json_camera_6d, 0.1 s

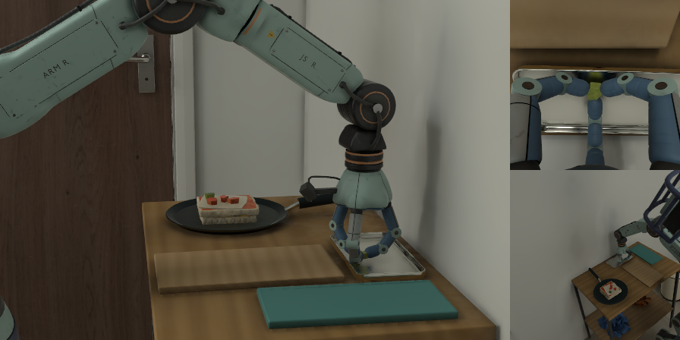R 171 142 1322, 0 97 23, 35 -22 91, 15, tips 0 -16 132, 13 8 132, -12 7 132. Base. Camera 457, 0 -97 -24
{"arm": {"position": [0.171, 0.142, 1.322], "rotation": [-0.937, -0.083, 0.340, 0.350, -0.218, 0.911], "gripper": 0.015, "thumb": [0.000, -0.016, 0.132], "index": [0.013, 0.008, 0.132], "middle": [-0.012, 0.007, 0.132]}, "base": [0.000, 0.000, 0.000]}

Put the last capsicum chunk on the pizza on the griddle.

{"arm": {"position": [0.171, 0.135, 1.321], "rotation": [-0.937, -0.083, 0.340, 0.350, -0.218, 0.911], "gripper": 0.011, "thumb": [0.000, -0.015, 0.131], "index": [0.012, 0.006, 0.131], "middle": [-0.010, 0.006, 0.131]}, "base": [0.000, 0.000, 0.000]}
